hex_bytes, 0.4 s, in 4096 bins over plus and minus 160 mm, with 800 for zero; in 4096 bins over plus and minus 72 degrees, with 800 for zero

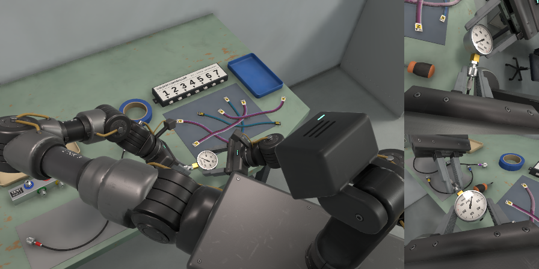R 80 1025 709, -82 55 17, 10 -15 98, 62. L 8 1030 683, 67 74 3, 38 -32 -87, 19. Camera 1124, 5 78 62, 100 -6 0

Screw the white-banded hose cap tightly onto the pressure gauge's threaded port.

7FD8017FC800800800870821826807AE080EA53FFF
